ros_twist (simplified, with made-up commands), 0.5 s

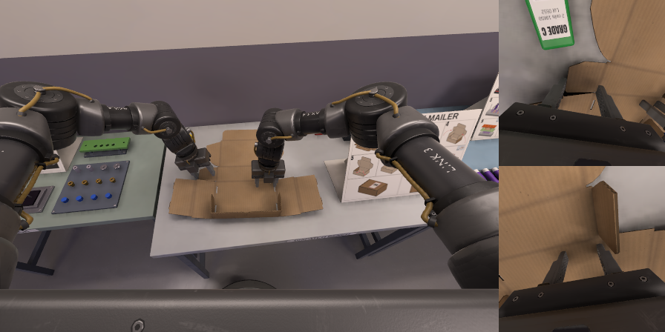R 521 -62 15, 1 0 -100, 2 -100 0, 55. L 557 172 27, 1 -23 -97, 4 -97 23, 57. Base. Head 0 54. Camera 119 1 689, 58 0 -81, 0 -100 0

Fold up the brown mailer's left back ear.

right_twist: {linear: {x: 0.000, y: 0.000, z: 0.000}, angular: {x: 0.00, y: 0.00, z: 0.00}}
right_gripper: {position: 0.055}
left_twist: {linear: {x: 0.000, y: -0.023, z: 0.055}, angular: {x: -0.14, y: -0.01, z: 0.00}}
left_gripper: {position: 0.055}
cmd_vel: {linear: {x: 0.000, y: 0.000}, angular: {z: 0.000}}
head: {pan: 0.00, tilt: 0.00}
